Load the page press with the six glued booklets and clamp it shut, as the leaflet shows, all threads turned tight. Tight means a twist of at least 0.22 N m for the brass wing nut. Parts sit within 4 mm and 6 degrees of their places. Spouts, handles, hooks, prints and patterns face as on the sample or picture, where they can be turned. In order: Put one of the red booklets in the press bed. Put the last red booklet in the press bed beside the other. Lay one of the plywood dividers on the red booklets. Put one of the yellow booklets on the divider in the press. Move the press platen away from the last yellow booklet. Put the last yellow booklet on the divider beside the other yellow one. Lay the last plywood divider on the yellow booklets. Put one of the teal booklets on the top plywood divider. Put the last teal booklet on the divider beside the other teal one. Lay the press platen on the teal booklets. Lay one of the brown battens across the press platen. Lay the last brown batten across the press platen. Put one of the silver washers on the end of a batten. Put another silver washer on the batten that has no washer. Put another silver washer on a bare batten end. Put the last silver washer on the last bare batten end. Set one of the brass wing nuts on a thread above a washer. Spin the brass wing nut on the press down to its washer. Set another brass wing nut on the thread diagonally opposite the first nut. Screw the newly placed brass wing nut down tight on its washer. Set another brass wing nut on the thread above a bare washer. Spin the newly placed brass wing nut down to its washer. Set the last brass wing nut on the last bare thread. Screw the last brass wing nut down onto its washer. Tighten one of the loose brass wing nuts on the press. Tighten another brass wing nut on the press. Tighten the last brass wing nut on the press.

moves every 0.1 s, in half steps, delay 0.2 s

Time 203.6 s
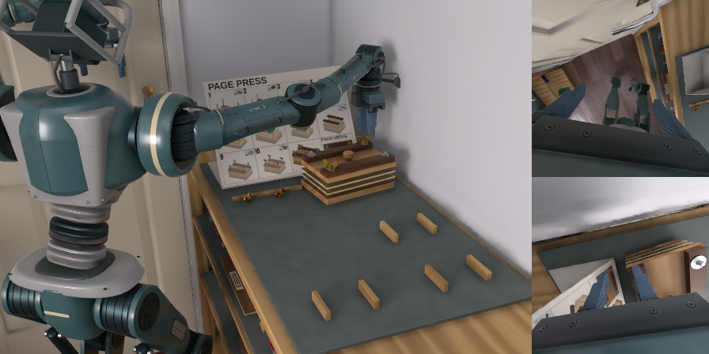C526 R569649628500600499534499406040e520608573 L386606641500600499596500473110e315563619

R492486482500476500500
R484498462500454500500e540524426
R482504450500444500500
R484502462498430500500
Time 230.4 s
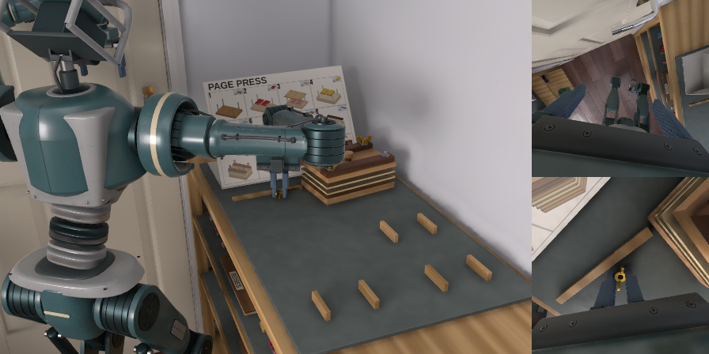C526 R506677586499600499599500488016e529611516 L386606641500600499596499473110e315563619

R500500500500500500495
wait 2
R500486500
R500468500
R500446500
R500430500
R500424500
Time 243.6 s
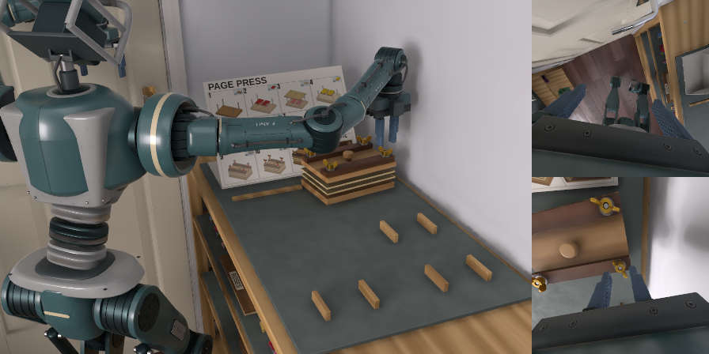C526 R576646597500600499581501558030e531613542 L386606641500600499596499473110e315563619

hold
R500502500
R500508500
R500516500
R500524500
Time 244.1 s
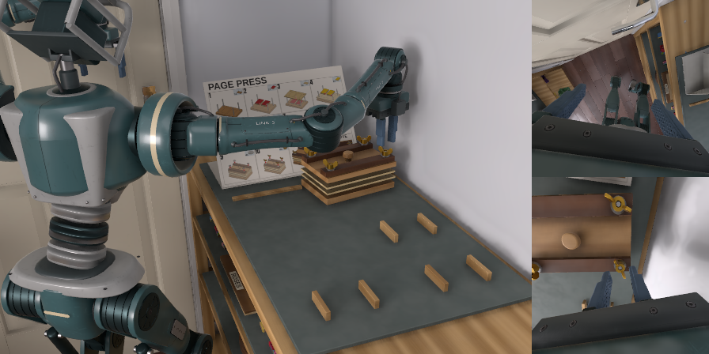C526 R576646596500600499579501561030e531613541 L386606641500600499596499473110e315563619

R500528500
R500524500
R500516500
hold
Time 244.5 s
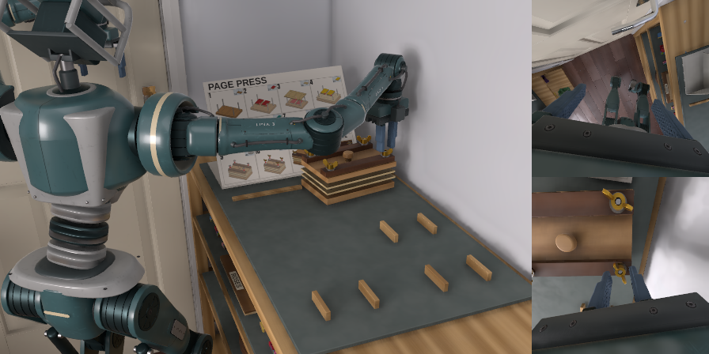C526 R576651596500600498579501561030e531615540 L386606641500600499596499473110e315563619

hold
R500500500500500500470
hold
hold
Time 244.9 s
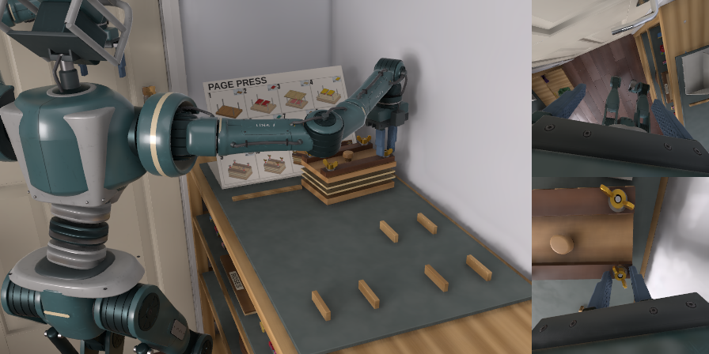C526 R576653596500600498579501561024e531615540 L386606641500600499596499473110e315563619

hold
hold
hold
R500500500500544500500
R500500500500588500500
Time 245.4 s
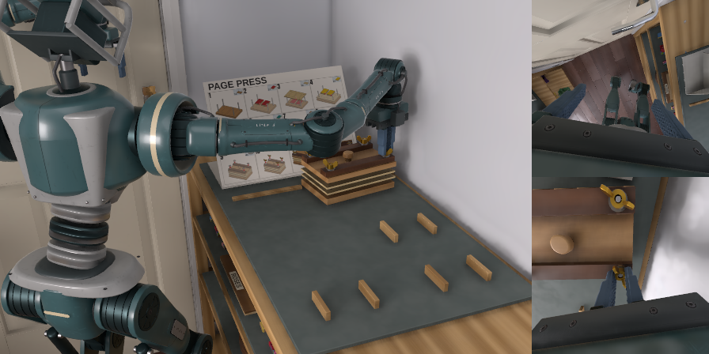C526 R576653596500600498579501561016e531615540 L386606641500600499596499473110e315563619

R500500502500604500500
R500500502500606500500
R500500500500606500500e500498498
R500500500500606500500
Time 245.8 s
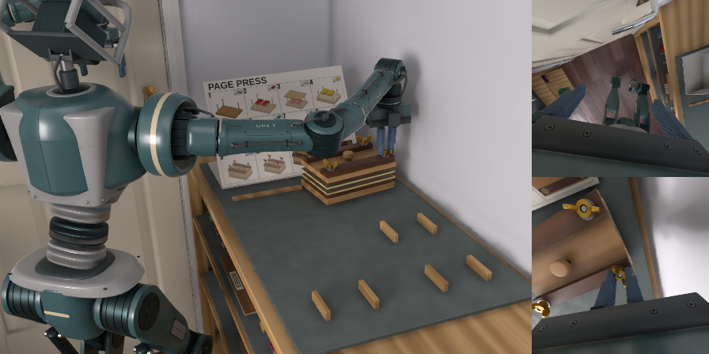C526 R576653596500600498600500504016e531616540 L386606641500600499596499473110e315563619

R500500500500606500500
R500500500500606498500
R500500500500606498500
R500500500500606500500
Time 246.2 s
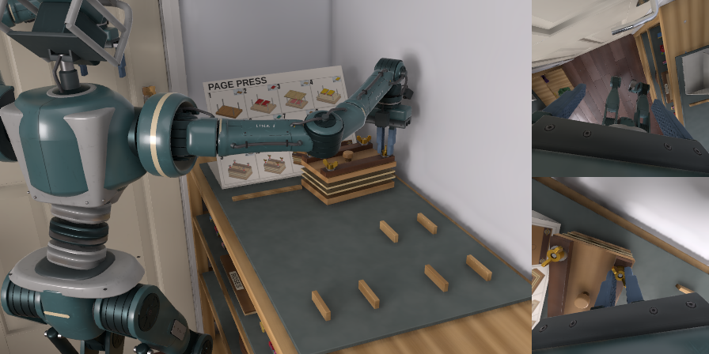C526 R576653596500600498566499425016e531616540 L386606641500600499596499473110e315563618

R500500500500606500500
R500500500500606500500e500496498
R500500500500608500500
R500500500500608500500
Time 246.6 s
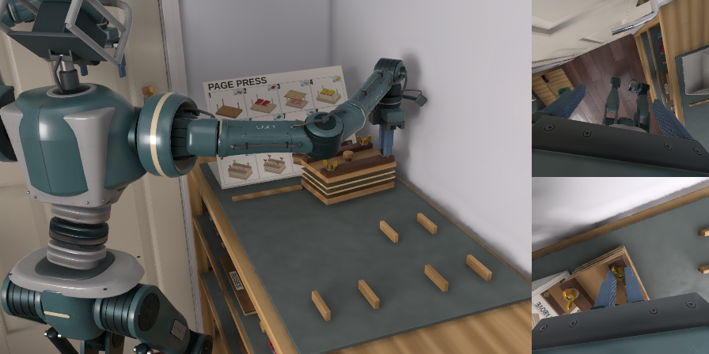C526 R576653596500600498493498400016e531616540 L386606641500600499596499473110e315563618

R500500500500606498500
R500500500500602498500
R500500500500578500500
R500500500502552500500
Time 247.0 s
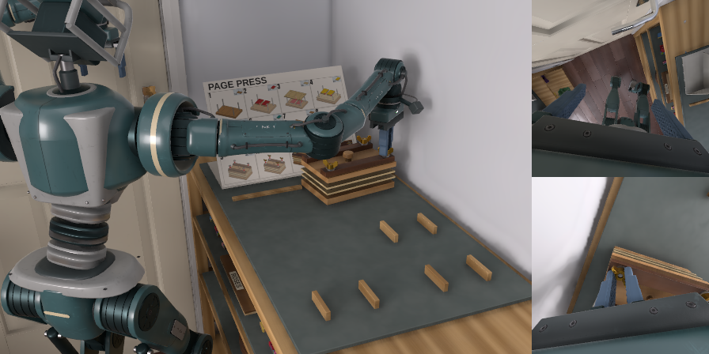C526 R576653596500600498425499434016e531617540 L386606641500600499596500473110e315563618

R500500500500540500500
R500500500500536500500
R500500500500526500500
R500500500500516500500
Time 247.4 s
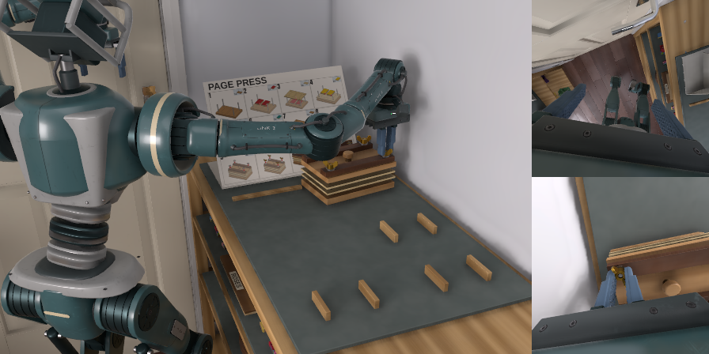C526 R576653596500600498407499463016e531617541 L386606641500600499596499473110e315563618

R500500500500514500500
R500500500500514500500
R500500500500512500500
R500500500500512500500
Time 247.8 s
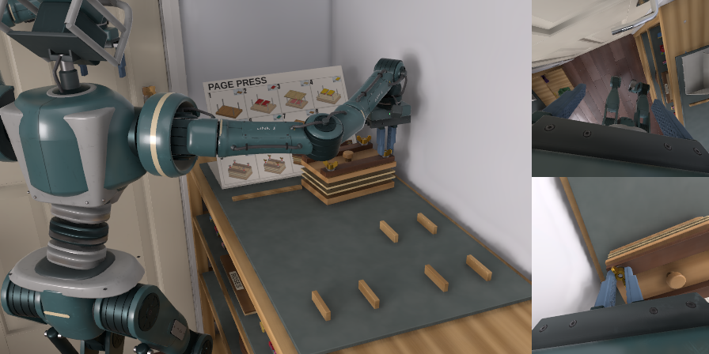C526 R576653596500600498404499473016e531617541 L386606641500600499596499473110e315563618

R500500500500512500500
R500500500500512500500
R500500500500514500500
R500500500500514500500
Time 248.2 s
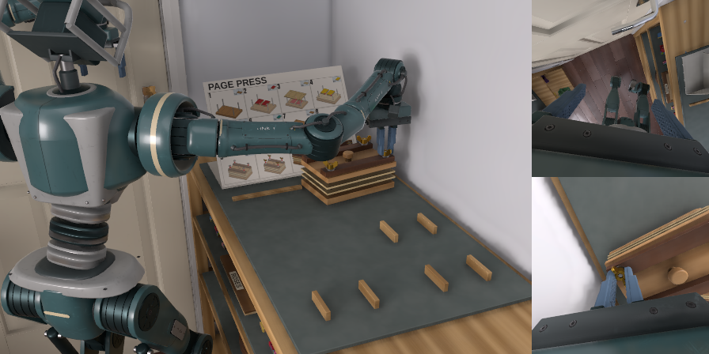C526 R576653596500600498402500482016e531618541 L386606641500600499596499473110e315563618

R500500500500512500500
R500500500500514500500
R500500500500522500500
R500500500500532500500
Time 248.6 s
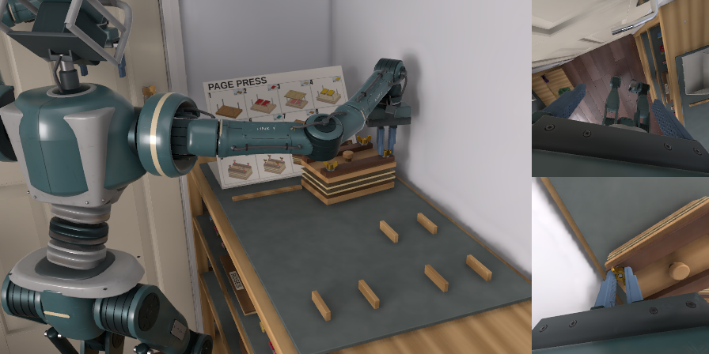C526 R576653596500600498400500492016e531618541 L386606641500600499596499473110e315563618

R500500500500536500500
R500500500500534500500
R500500500500522500500
hold
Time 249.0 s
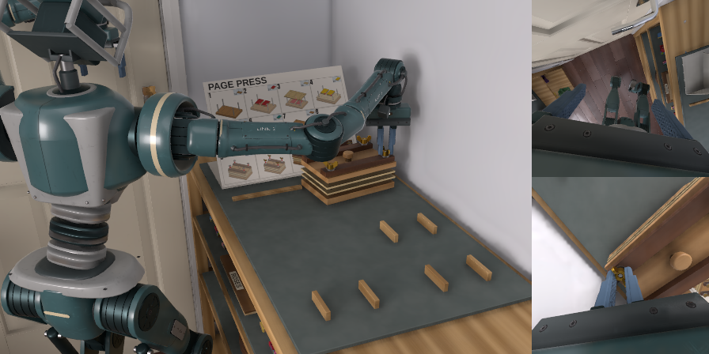C526 R576653596500600498401500516016e530618541 L386606641500600499596499473110e315563618

hold
R500500500500500500534
hold
hold
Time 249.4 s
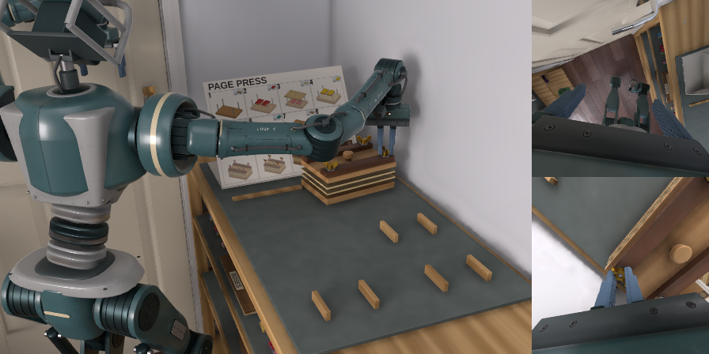C526 R576653596500600498402500519016e530618541 L386606641500600499596499473110e315563618

hold
hold
hold
R500500500500494500500
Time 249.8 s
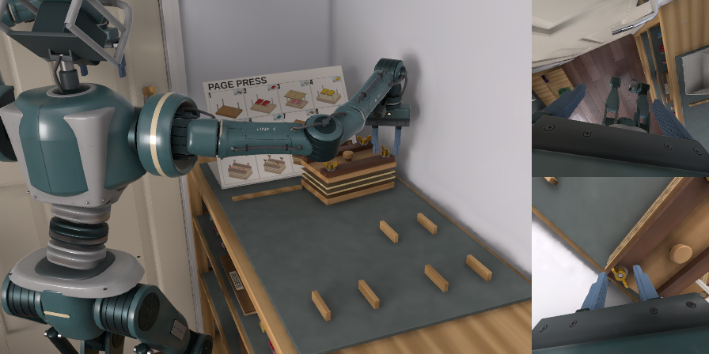C526 R576653596500600498402500519050e530618541 L386606641500600499596499473110e315563618

R500500500500460500500e502490496
R500500500500422500500
R500498500500404500500
R500500500500402500500
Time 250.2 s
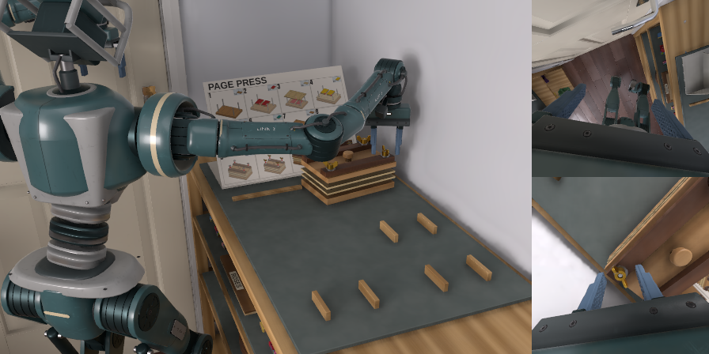C526 R576653596500600498400500499050e531617541 L386606641500600499596499473110e315563618

R500500500500402500500
R502500500500400500500
R502500500500400500500
R500500500500402500500
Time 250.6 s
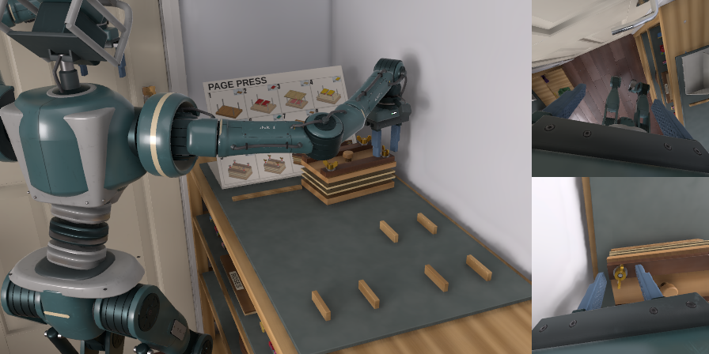C526 R576653596500600498427499432050e531617541 L386606641500600499596499473110e315563618

R500500500500402500500
R500500500500400500500
R500500500500400500500
R500500500500402500500
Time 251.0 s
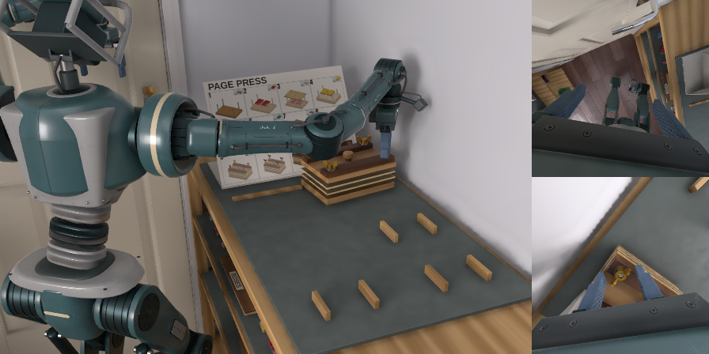C526 R576653597500600499492499400050e531617540 L386606641500600499596499473110e315563618

R500500500498402500500e500492498
R500500500498402500500
R500500500500400502500
R500500500500400502500
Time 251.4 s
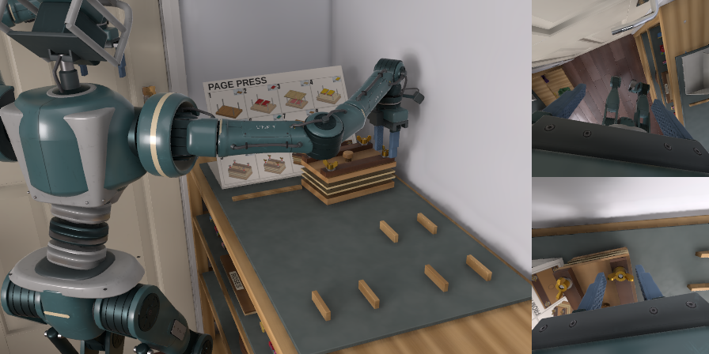C526 R576653597500600498569499427050e531615540 L386606641500600499596499473110e315563618

R500500500500402500500
R500500500500408500500
R500500500500442500500
hold
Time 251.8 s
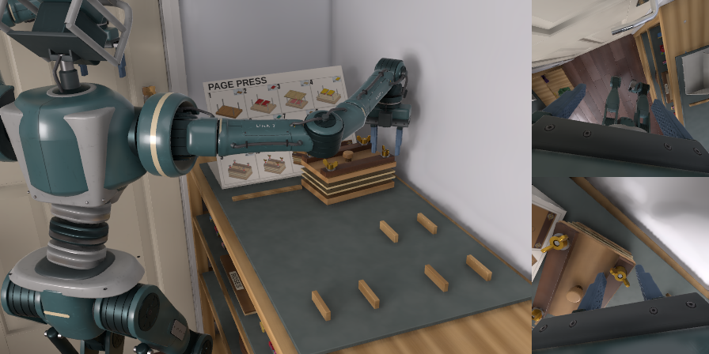C526 R576653596500600499600500491050e531615540 L386606641500600499596499473110e315563619

hold
R500500498500500500460
R500500498500500500460
R500500500500500500460
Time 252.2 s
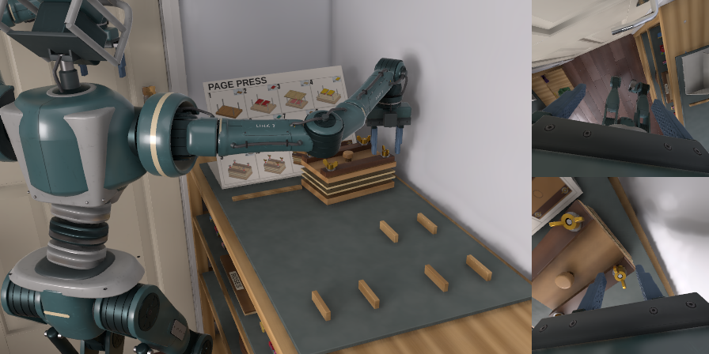C526 R576653597500600499600500500050e531615540 L386606641500600499596499473110e315563618

R500500502500500500463
hold
hold
R500500500
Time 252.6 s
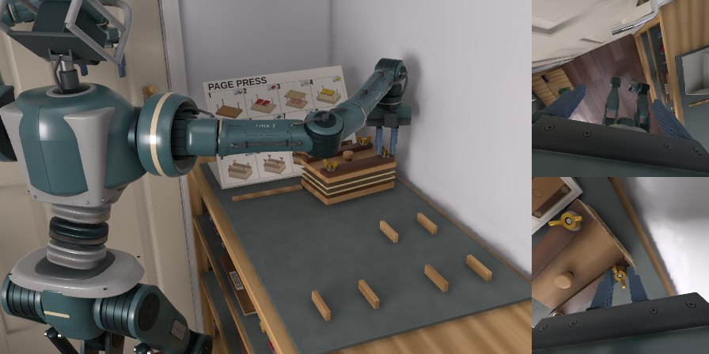C526 R576653596499600499600501500017e531615540 L386606641500600499596499473110e315563618

hold
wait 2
R500500500500518500500
R500500500500536500500
R500500500500542500500
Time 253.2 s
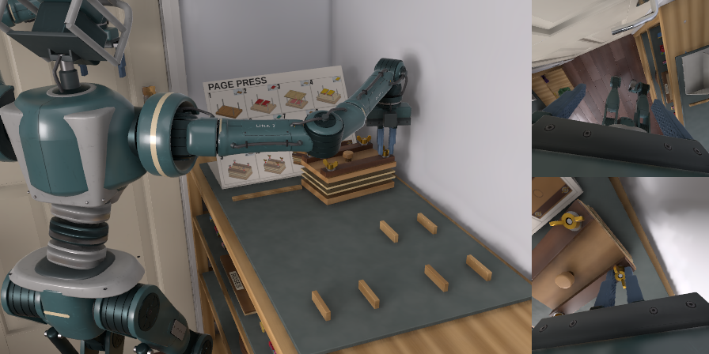C526 R576653596500600499600500495017e531615540 L386606641500600499596499473110e315563618

R500500500500542500500
R500500500500544500500
R500500500500542500500
R500500500500530500500
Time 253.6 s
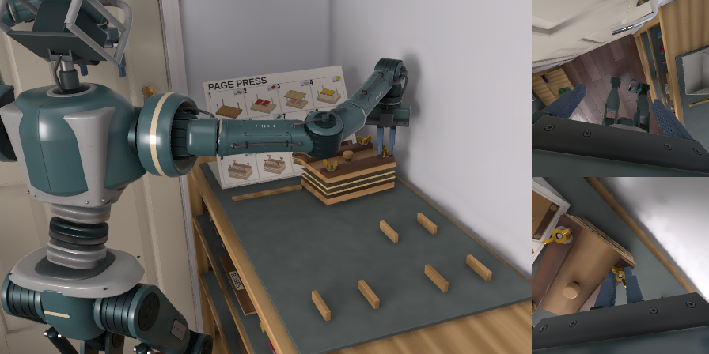C526 R576653596500600499595500468016e531616540 L386606641500600499596499473110e315563618

R500500500500520500500
R500500500500516500500
R500500500500514500500
R500500500500514500500e500494496
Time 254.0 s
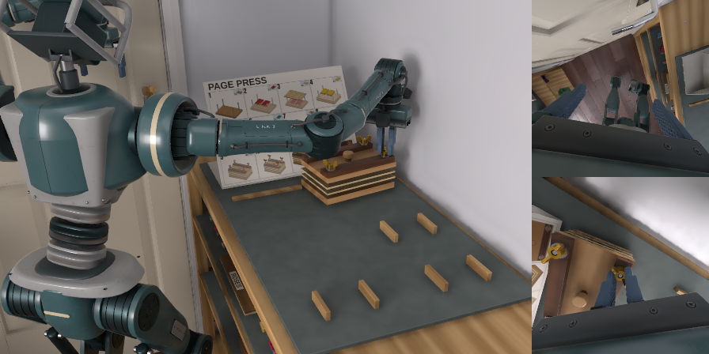C526 R576653596500600499586500449016e531616540 L386606641500600499596499473110e315563618

R500500500500516500500
R500500500500516500500
R500500500500514500500
R500500500500514500500
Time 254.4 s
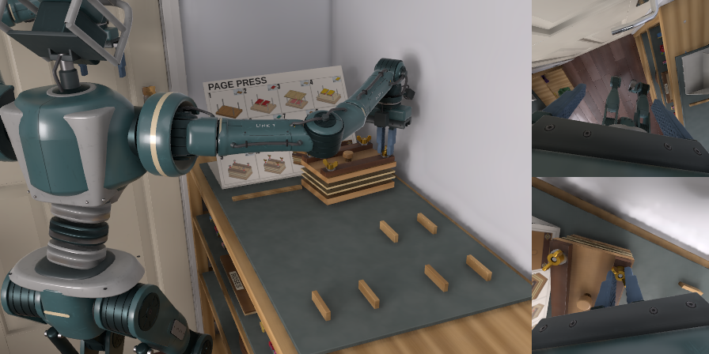C526 R576653596500600499580500440016e531615540 L386606641500600499596499473110e315563619

R500500500500516500500
R500500500500516500500
R500500500500516500500
R500500500500526500500
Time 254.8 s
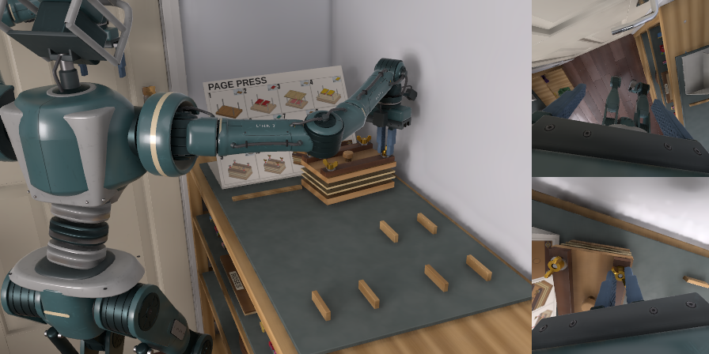C526 R576653596500600499572499431016e531615540 L386606641500600499596499473110e315563619

R500500500500538500500
R500500500500542500500
R500500500500542500500
R500500500500544500500
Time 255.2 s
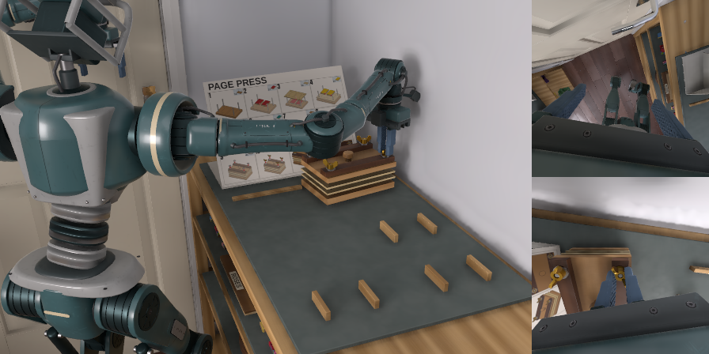C526 R576653596500600499557499418016e531616540 L386606641500600499596499473110e315563619

R500500500500494500500
hold
hold
hold
